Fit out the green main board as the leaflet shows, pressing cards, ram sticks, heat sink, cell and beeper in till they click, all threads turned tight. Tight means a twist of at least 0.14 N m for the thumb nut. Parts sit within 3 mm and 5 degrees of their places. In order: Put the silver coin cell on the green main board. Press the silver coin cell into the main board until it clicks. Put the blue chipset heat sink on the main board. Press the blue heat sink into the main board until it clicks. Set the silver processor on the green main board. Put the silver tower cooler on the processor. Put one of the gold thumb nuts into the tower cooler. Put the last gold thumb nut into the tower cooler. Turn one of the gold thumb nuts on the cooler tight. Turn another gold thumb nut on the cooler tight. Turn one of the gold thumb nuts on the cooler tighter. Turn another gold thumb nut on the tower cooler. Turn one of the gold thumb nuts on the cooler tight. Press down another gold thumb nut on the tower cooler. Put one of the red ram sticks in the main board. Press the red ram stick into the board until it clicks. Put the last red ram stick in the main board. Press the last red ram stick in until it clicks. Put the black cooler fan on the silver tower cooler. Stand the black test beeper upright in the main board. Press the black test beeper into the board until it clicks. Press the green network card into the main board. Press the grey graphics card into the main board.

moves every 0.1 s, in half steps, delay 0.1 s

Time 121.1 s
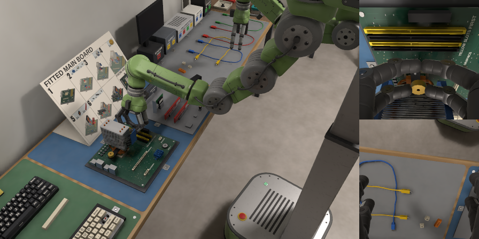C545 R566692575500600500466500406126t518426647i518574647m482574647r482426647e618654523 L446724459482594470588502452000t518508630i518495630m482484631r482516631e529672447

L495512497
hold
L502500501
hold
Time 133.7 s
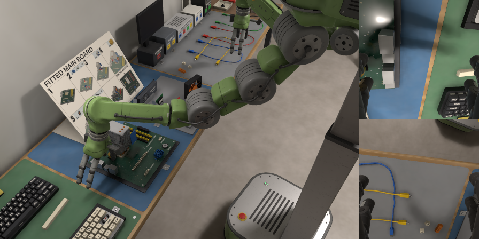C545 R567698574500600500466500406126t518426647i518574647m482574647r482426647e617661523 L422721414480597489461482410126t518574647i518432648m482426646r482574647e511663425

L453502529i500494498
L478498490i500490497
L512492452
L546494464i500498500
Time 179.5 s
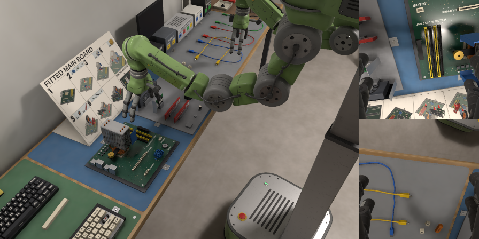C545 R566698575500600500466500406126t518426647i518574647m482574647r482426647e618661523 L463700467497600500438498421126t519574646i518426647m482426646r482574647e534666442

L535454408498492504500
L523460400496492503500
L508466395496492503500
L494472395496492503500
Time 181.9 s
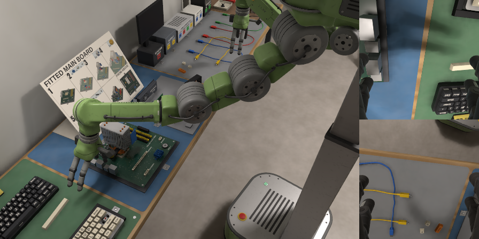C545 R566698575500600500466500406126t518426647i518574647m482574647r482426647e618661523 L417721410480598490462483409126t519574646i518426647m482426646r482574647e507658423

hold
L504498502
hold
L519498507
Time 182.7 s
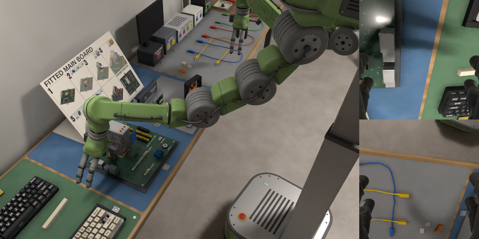C545 R566698575500600500466500406126t518426647i518574647m482574647r482426647e617661523 L423722414481598489461482410126t519574646i518428647m482426646r482574647e512664425

L450498531
L451496514i500496499
L478496476i500490497
L522500459
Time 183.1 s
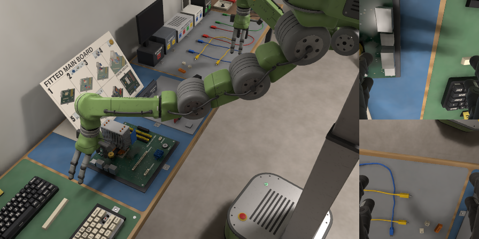C545 R566699575501600500466500406126t518426647i518574647m482574647r482426647e617661523 L416722415481598490460483410126t519574646i518427647m482426646r482574647e506657425

L556496485i500498499
L553494510i500501500
L510496525
L468498529
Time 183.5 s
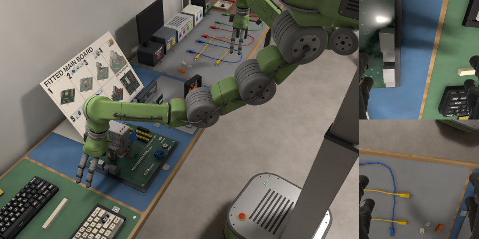C545 R567698574500600500466500406126t518426647i518574647m482574647r482426647e618661523 L423722414481598490461483410126t519574646i518427647m482426646r482574647e513664425

L446502534
L448498517i500498499
L468496483
L517506464i500494497
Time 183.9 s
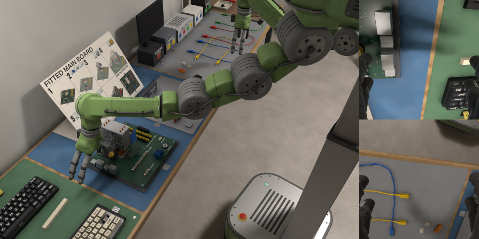C545 R565699575501600500466500406126t518426647i518574647m482574647r482426647e618661523 L416722414481598490460483410126t519574646i518427647m482426646r482574647e505657425

L553498486i500497499
L553494510i500499500
L513492524
L471496528
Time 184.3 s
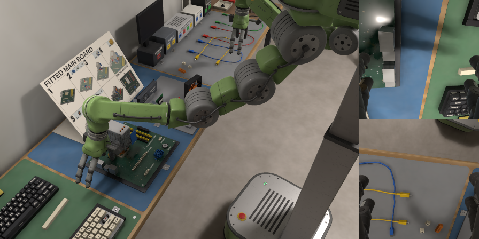C545 R567698574500600500466500406126t518426647i518574647m482574647r482426647e618661523 L423722415481598489461482410126t519574646i518430648m482426646r482574647e513664425

L449500533
L448496517501494503500i500495498
L464494483
L489498464i500493497
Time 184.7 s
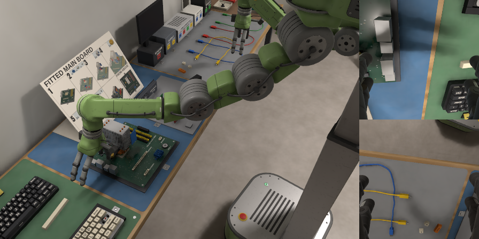C545 R567698574500600500466500406126t518426647i518574647m482574647r482426647e618661523 L417721414481598490459483410126t519574646i518426647m482426646r482574647e505656425

L507498472i500498499
Li500501500
hold
hold
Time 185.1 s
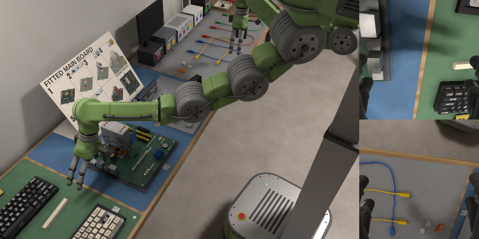C545 R566698575500600500466500406126t518426647i518574647m482574647r482426647e618661523 L417721411480597490462483409126t519574646i518426646m482426646r482574647e507658423

hold
hold
L497502505
hold
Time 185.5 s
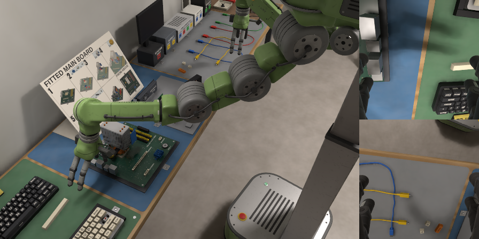C545 R566699575500600500466500406126t518426647i518574647m482574647r482426647e617661523 L417722411481598489462483409126t519574646i518426646m482426646r482574647e506658423

hold
hold
hold
L531502510
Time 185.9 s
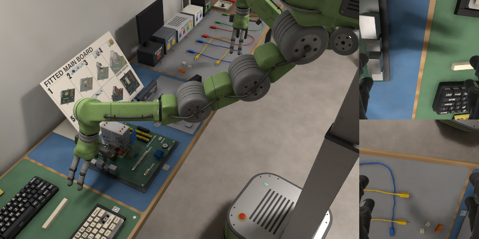C545 R566698575500600500466500406126t518426647i518574647m482574647r482426647e618661523 L417721411480597490462483409126t519574646i518426646m482426646r482574647e507658423

L554504521
L529502527
L484496528
L459496531
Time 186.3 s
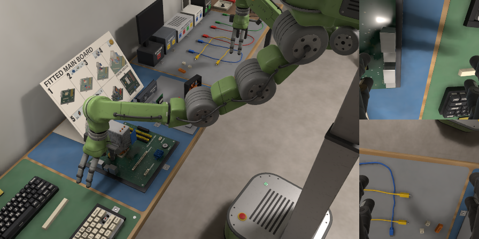C545 R566698574500600500467500406126t518426647i518574647m482574647r482426647e617661523 L422722415481598489461482410126t519574646i518432648m482426646r482574647e511662425

L449496529i500493498
L475498492i500488496
L509494453
L545494466i500498499
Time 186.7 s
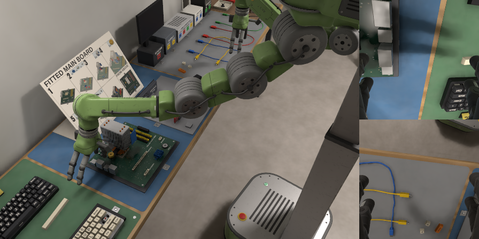C545 R565699575501600500466500406126t518426647i518574647m482574647r482426647e617661523 L417722413481598489462483409126t519574646i518424646m482426646r482574647e506657424

L560496500i500501501
L530498521i500502501
L485500531
L455500534
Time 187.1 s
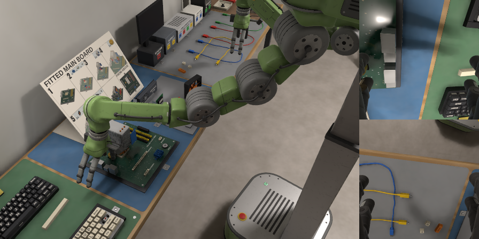C545 R567698574500600500467500406126t518426647i518574647m482574647r482426647e617661523 L423722415481598489461483410126t519574646i518429648m482426646r482574647e511663425

L443498531
L467496495i500490496
L508496455i500491497
L545494466i500498499
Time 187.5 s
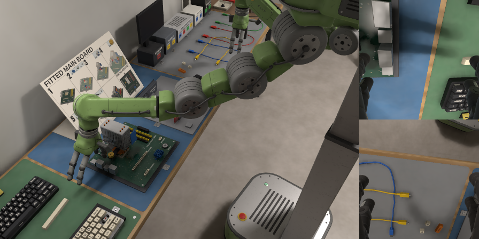C545 R565699575501600500466500406126t518426647i518574647m482574647r482426647e617661523 L417722413481598489462483409126t519574646i518425646m482426646r482574647e506657424

L560494500
L532498522
L484498530
L454500531
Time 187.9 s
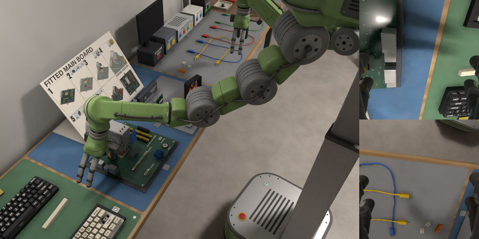C545 R567698574500600500466500406126t518426647i518574647m482574647r482426647e618661523 L423722415481598489461483410126t519574646i518430648m482426646r482574647e511663425

L443498531
L469496496i500490497
L504494455500498500500i500492497
L523490460501512503500i500498499
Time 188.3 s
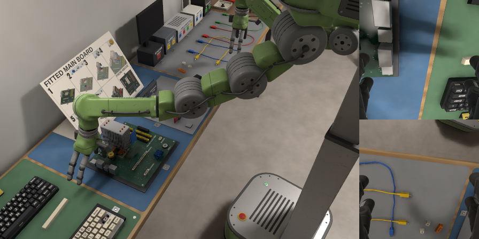C545 R565699575501600500466500406126t518426647i518574647m482574647r482426647e617661523 L416722413481598490460483410126t519574646i518425646m482426646r482574647e506657424

L525490490501526503500
L522496510500530500500
L516498519500530500500
L508504520500520500500
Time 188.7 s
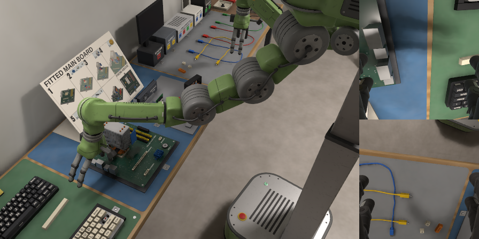C545 R566698574500600500466500406126t518426647i518574647m482574647r482426647e618661523 L420721414479597494444483419126t519574646i518425646m482426646r482574647e510661423

L501504516
L496500518
L493498523
L488496525
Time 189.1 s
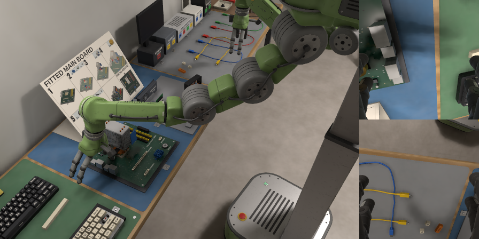C545 R566698574500600500467500406126t518426647i518574647m482574647r482426647e617661523 L419722417479598494440483422126t519574646i518427647m482426646r482574647e510661424

L482498529i500499500
L475498528
L471500528
L468500529i500498500
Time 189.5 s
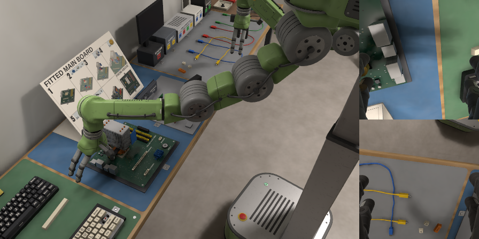C545 R567698573500600501467500406126t518426647i518574647m482574647r482426647e617661523 L418723418481598495436483425126t519574646i518426646m482426646r482574647e506657425

L468500529
L467500528
L467498527i500502501
L469498527
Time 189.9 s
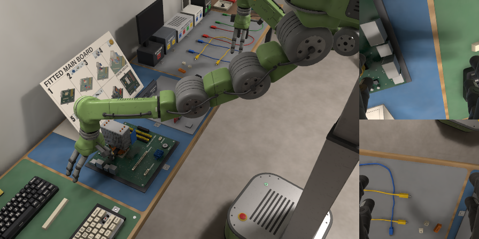C545 R567698573500600501467501406126t518426647i518574647m482574647r482426647e617661523 L417723418482598495432484428126t519574646i518421645m482426646r482574647e503653425

Li500505502
L474496532i500508503
Li500509504
Li500510504
L470494526i500511504
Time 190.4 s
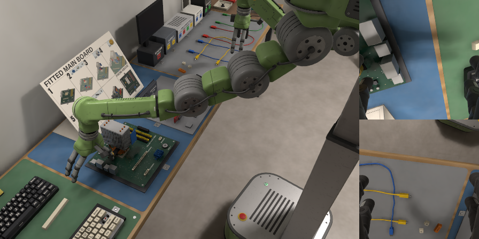C545 R567698574500600501467500406126t518426647i518574647m482574647r482426647e617661523 L416723418482598495431484429126t519574646i518421644m482426646r482574647e502652425

L468496520i500512505
L465494517i500513505
L466494515i500517506
Li500519507
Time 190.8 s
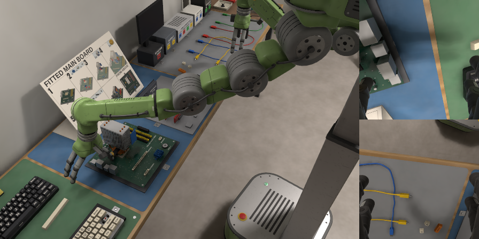C545 R567698574500600500466500406126t518426647i518574647m482574647r482426647e617661523 L412722419480598496434484427126t519574646i518429647m482426646r482574647e501650424

Li500512504
Li500497499
Li500492498
L509490491
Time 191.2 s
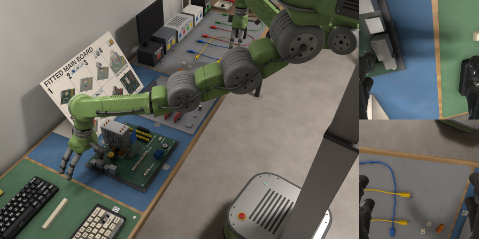C545 R566699575501600500466500406126t518426647i518574647m482574647r482426647e618661523 L410724421479598495440483422126t519574646i518431648m482426646r482574647e501651426

L507492490
L504494491i500498499
L509494486
L518492480
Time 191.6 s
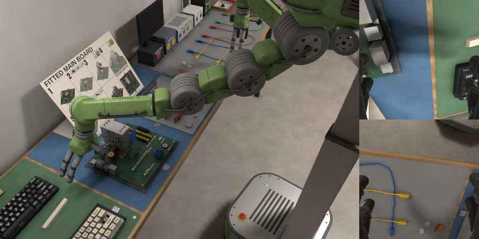C545 R566698574500600500466500406126t518426647i518574647m482574647r482426647e618661523 L412722417478597495441483421126t519574646i518426647m482426646r482574647e502652424

L528494478
L535496481
L537496493
L533496505
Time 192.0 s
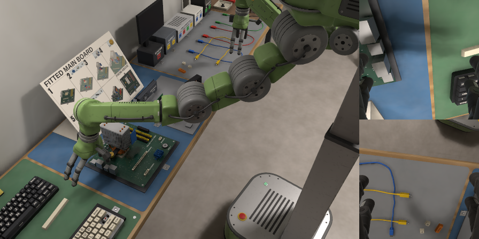C545 R566698575500600500466500406126t518426647i518574647m482574647r482426647e618661523 L418722414478597495441483421126t519574646i518426647m482426646r482574647e509660423

L521498512
L507502514
L495502520
L491500524
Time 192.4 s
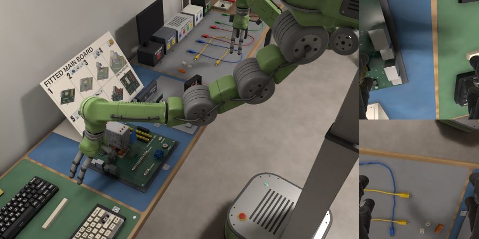C545 R566698575500600500466500406126t518426647i518574647m482574647r482426647e617661523 L419722417478597495441483421126t519574646i518426647m482426646r482574647e510662424

L488498525
L482498529
L475500528
L472500531i500497499
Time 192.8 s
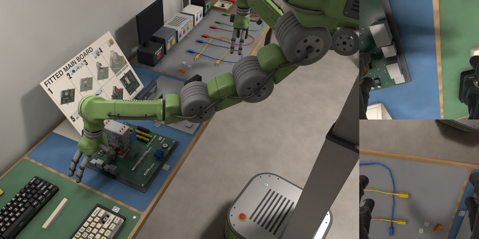C545 R567698573500600501467500406126t518426647i518574647m482574647r482426647e617661523 L419723418481598495437483424126t519574646i518427647m482426646r482574647e507658425

L468500529i500497499
L467500528
L467500528
L467498528
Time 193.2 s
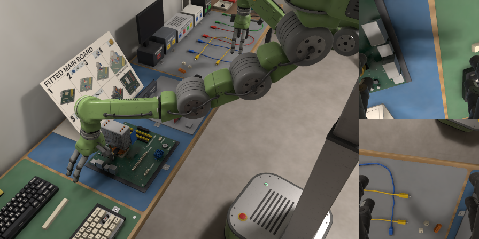C545 R567698573500600501467501406126t518426647i518574647m482574647r482426647e617661523 L417723418482598495433484428126t519574646i518423645m482426646r482574647e504654425

Li500502501
Li500504502
Li500506503
Li500507503
Li500508503
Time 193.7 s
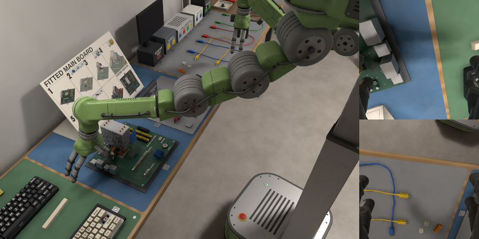C545 R567698574500600501467500406126t518426647i518574647m482574647r482426647e617661523 L416723418482598495431484429126t519574646i518421645m482426646r482574647e503653425

L472496526i500509504
L468496520i500510504
L467496518i500510504
L483502503i500502501
L498496490i500497499
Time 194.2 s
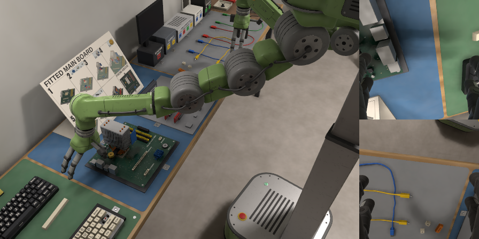C545 R566699575501600500466500406126t518426647i518574647m482574647r482426647e617661523 L411724422480598495437483424126t519574646i518431648m482426646r482574647e500650426

Li500495498
hold
hold
hold
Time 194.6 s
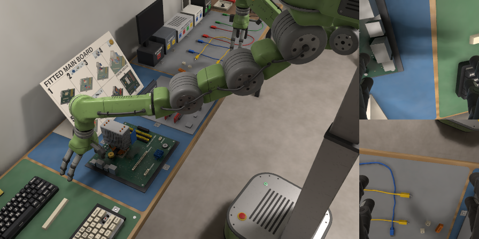C545 R566698574500600500466500406126t518426647i518574647m482574647r482426647e618661523 L411723419478597495441483421126t519574646i518427647m482426646r482574647e501651425

hold
L500498504
L503496504
hold
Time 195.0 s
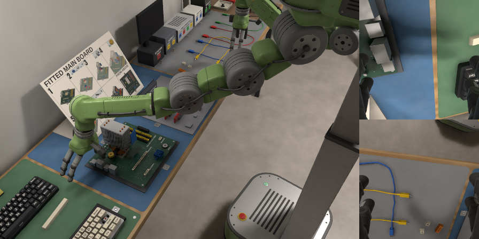C545 R566699575500600500466500406126t518426647i518574647m482574647r482426647e618661523 L411723420479598495441483421126t519574646i518426647m482426646r482574647e501651425

hold
hold
hold
L504496497
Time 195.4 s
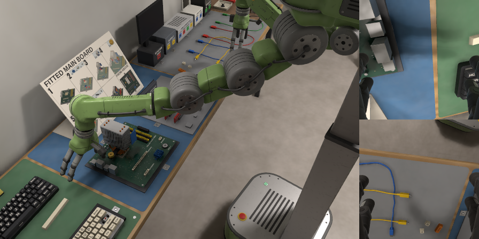C545 R566698575500600500466500406126t518426647i518574647m482574647r482426647e618661523 L411723420478597495441483421126t519574646i518426647m482426646r482574647e501651425

L504492491
L511490481
L521490475
L531496477
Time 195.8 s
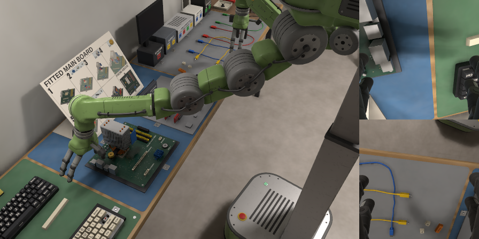C545 R566698575500600500466500406126t518426647i518574647m482574647r482426647e618661523 L413722416478597495441483421126t519574646i518426647m482426646r482574647e503654424

L536498486
L537498498
L533496505
L522498510
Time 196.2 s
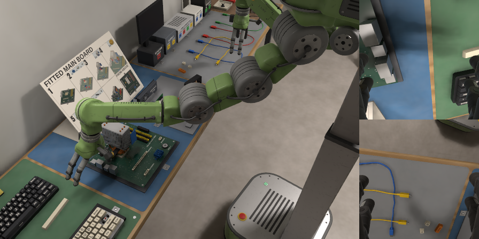C545 R566698575500600500466500406126t518426647i518574647m482574647r482426647e618661523 L419722414478597495441483421126t519574646i518426647m482426646r482574647e511662423

L507500512
L496500518
L491500524
L487500527
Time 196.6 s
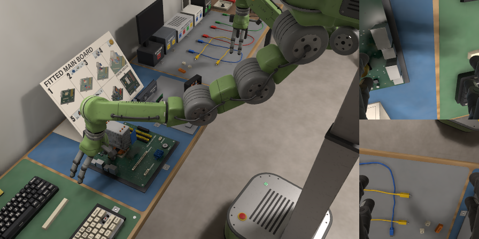C545 R566698575500600500466500406126t518426647i518574647m482574647r482426647e617661523 L420722417479598494441482421126t519574646i518427647m482426646r482574647e510661425

L481500531
L476500531i500497499
L472502531
L467502531i500496499
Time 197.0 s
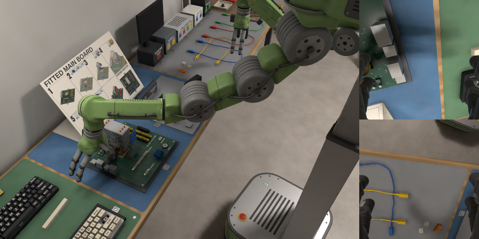C545 R567698573500600501467500406126t518426647i518574647m482574647r482426647e617661523 L419722418481598495436484425126t519574646i518427647m482426646r482574647e506657425

L466502530i500497499
L466502530
L467500528
Li500502501
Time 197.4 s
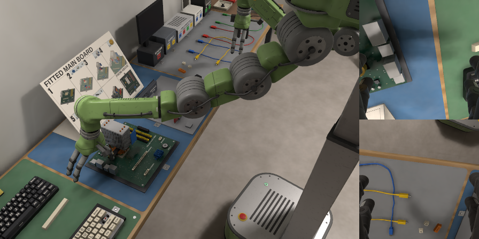C545 R567698573500600501467501406126t518426647i518574647m482574647r482426647e617661523 L417723418482598495432484428126t519574646i518422645m482426646r482574647e503653425

L471498533i500504502
hold
L495504506498500499500i500507503r500499500 B500500500
Li500508503
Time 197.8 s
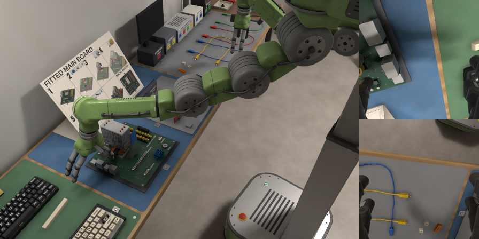C545 R567698574500600501467500406126t518426647i518574647m482574647r482426647e617661523 L417723418483598496430485430126t519574646i518422645m482426646r482574647e502652425

hold
Li500501500
L503496504504488506500
L502496501
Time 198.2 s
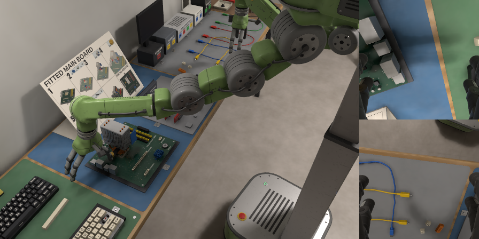C545 R566698575500600500466500406126t518426647i518574647m482574647r482426647e617661523 L416724419484599495429485431126t519574646i518426646m482426646r482573647e503653425

L501496503i500502501
L498498508500504504500
L498496513502516505500
L499494517504524506500
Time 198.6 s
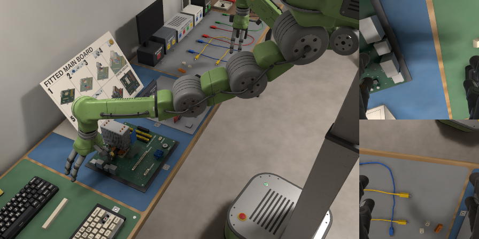C545 R566698575500600500467500406126t518426647i518574647m482574647r482426647e617661523 L415724420481598497427484434126t519574646i518429647m482426646r482573647e504654425

L499494517503528508500i500498500
L498492513504526506500
L498490508504520506500i500497499
L501490498503512504500
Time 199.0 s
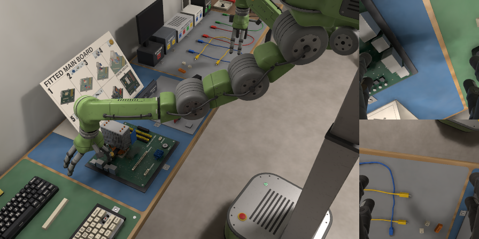C545 R566698574500600500467500406126t518426647i518574647m482574647r482426647e617661523 L414722422477597503416482448126t519574646i518427648m482426646r482573647e506656424

L504490491
L503492490
hold
hold
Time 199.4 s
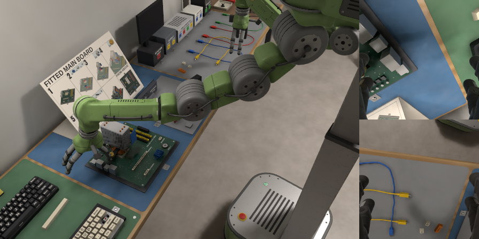C545 R566698574500600500467500406126t518426647i518574647m482574647r482426647e617661523 L414721421477597504415482450126t519574646i518426647m482426646r482573647e506656423

hold
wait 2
L505496498
L508494497
hold
